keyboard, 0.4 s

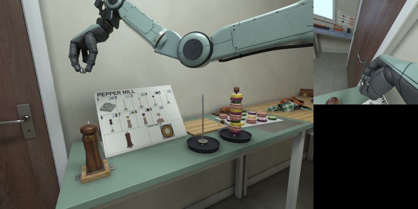R -268 -44 577, -8 97 -23, -97 -2 23, 17, tips 19 36 148, 31 71 150, 8 72 150, -13 52 67. Base. Camera 325, -1 19 98, 100 6 0

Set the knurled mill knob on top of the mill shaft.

> d33 f50 s41 i2 q6 l1 x15
